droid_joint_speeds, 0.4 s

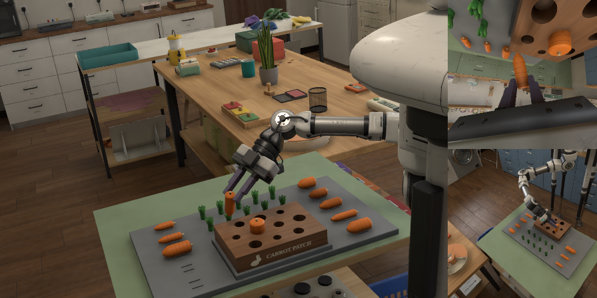R joints 56 81 -89 102 -54 59 100, 734 137 164, -5 81 -59, -93 -26 -27, 24. Torso joints 678. Base. Camera -287 671 784, 82 -42 -39, -50 -86 -12

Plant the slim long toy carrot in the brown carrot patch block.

[0.06, 0.00, -0.10, -0.07, 0.19, -0.01, 0.41, 0.83, -0.001, 0.000, 0.000, 0.000]
